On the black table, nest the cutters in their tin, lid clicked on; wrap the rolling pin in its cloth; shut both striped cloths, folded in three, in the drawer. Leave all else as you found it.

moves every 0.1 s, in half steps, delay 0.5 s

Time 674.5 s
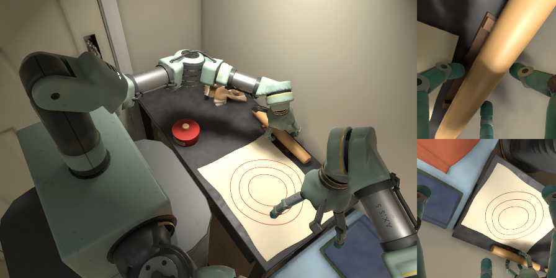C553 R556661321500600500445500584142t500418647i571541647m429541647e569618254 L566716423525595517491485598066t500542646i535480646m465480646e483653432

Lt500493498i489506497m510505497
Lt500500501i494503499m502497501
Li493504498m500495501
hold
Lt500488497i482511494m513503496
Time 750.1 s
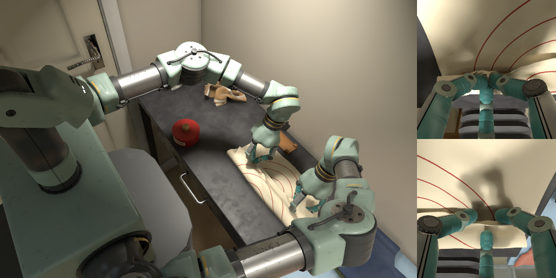C553 R568715350475596484509485401028t500478646i519511646m481511647e558633299 L537711390474595483588516455000t500512645i506497644m495497644e485635415

R512482510509500487500
R509476508509500487500t500497500i502502500m499500500
R507468507508500488500t500498500m499501500
R503462507508500488500t500496500i503502500m497502500
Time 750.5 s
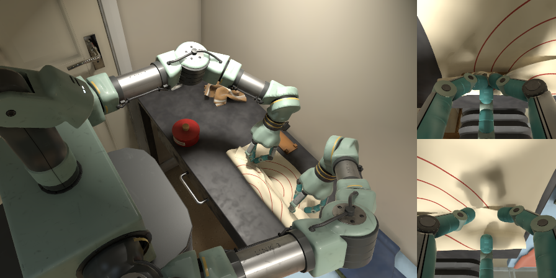C553 R569715351478596485508487401037t500475646i522512646m475514647e558632298 L537711390474595483588516455000t500512645i506497644m495497644e485635415

R501458506507500490500
R499456504507500490500t500496500i504502500m496502500
R498456503507500490500
R498462503506500492500t500498500
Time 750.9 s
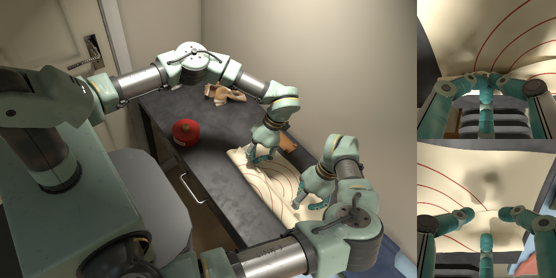C553 R572713353484598489508491401037t500474646i523513646m477513646e558630296 L537711390474595483588516455000t500512645i506497644m495497644e485635415

R496468502504500493500
R497478501t500499500
R497486501
hold
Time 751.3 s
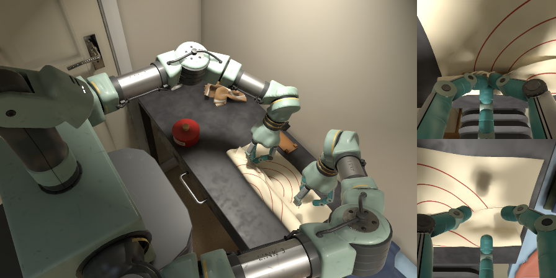C553 R573708354490599493507494400045t500469646i526515646m474515647e559626293 L537711390474595483588516455000t500512645i506497644m495497644e485635415

hold
hold
hold
L497500501
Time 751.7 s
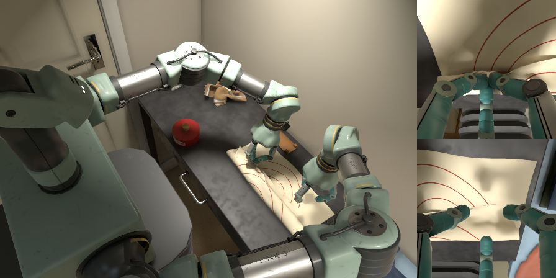C553 R573703354494600496507496400049t500467646i528516646m472516647e559623291 L537711390474595483588516455000t500512645i506497644m495497644e485635415

hold
L501504503
L502506504
L505508503
